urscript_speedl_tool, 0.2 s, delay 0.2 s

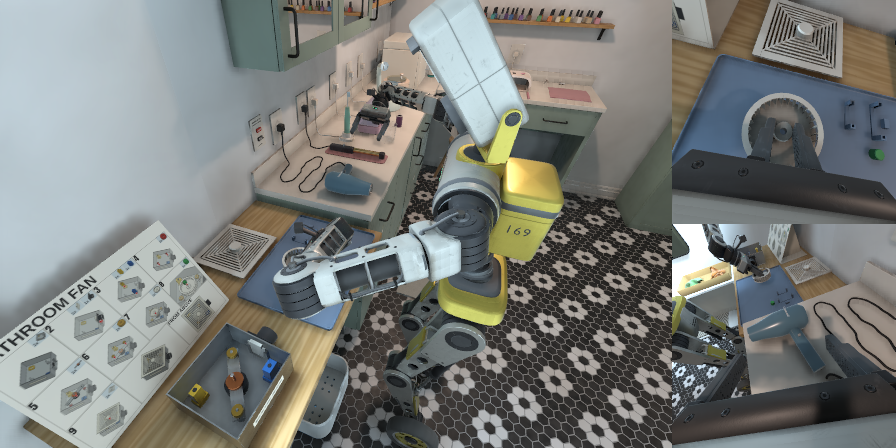R 117 533 1193, -44 57 -69, -85 0 53, 110. L -116 703 664, -59 77 24, 37 0 93, 25. Base. Camera 773, 0 64 76, 100 0 0

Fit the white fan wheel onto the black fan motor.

speedl(in_tool([0.000, 0.000, 0.000, 0.00, 0.00, 0.00]), a=5) # right
rq_move(0) # right
speedl(in_tool([0.022, -0.229, -0.043, 0.08, 0.01, -0.09]), a=5) # left
rq_move(253) # left
set_base([0.000, 0.000, 0.00])
